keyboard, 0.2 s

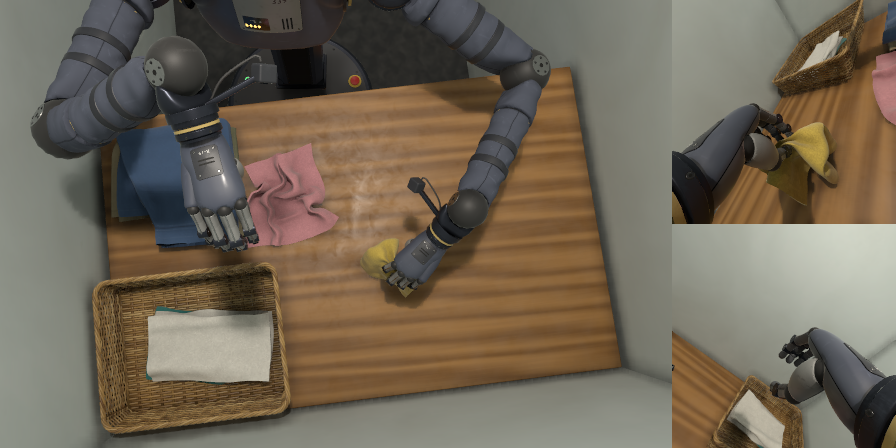R -126 687 69, 14 87 -48, 24 -50 -83, 40, tips 15 19 124, 21 74 126, 4 74 126, -12 75 122, -27 76 109. L 131 1053 9, -19 96 -21, 64 28 71, 7, tips 13 -40 123, 27 -60 125, 6 -64 127, -13 -57 121, -28 -57 109. Base. Camera 1169, 0 100 10, 100 0 0

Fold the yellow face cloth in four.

R> x1 L> a1 f8 s1 i1 l1 x7
